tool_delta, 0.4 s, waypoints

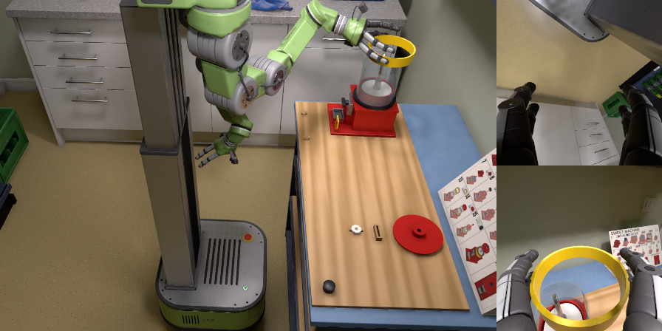R 449 733 1291, 93 21 -31, -32 0 -95, 123, tips 19 -70 147, 18 69 147, -18 76 144, -18 -76 144. L -120 1327 1400, -43 87 26, -82 -25 -51, 126, tips 18 74 147, 18 -74 147, -18 -74 147, -18 74 147. Base. Camera 1939, 1 70 71, 100 -1 0

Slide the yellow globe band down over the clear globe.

R500498499500500500501t500500500i500500500m500450506r500550506 L499499501 B500543500
